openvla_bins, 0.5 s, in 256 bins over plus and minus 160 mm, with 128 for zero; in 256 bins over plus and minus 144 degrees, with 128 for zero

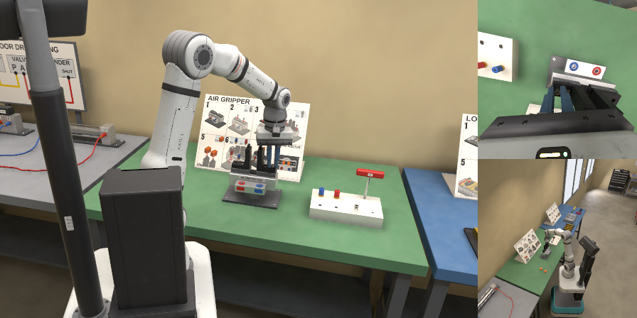R 111 14 1222, -1 90 43, -100 1 -5, 12. Base. Camera 678, 2 -90 -43

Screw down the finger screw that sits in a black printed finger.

128 128 128 128 149 138 62 128 128 128
